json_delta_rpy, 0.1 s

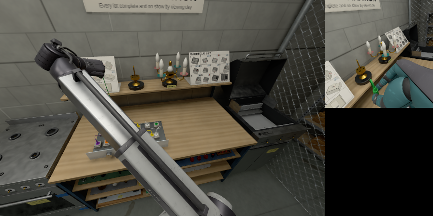R 688 347 605, 73 23 -65, 31 -95 0, 0, tips 12 41 122, 16 62 122, 7 33 71, -8 29 64, -17 31 57. Base. Camera 37 153 825, 77 -18 -61, -23 -97 0

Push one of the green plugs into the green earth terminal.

{"arm": {"position": {"x": 21.5, "y": 0.5, "z": -8.7}, "rotation": {"roll": 0.0, "pitch": 0.7, "yaw": 0.0}, "thumb": {"thumb_x": -0.4, "thumb_y": 1.0, "thumb_z": 0.0}, "index": {"index_x": 0.9, "index_y": -1.2, "index_z": 0.1}}}
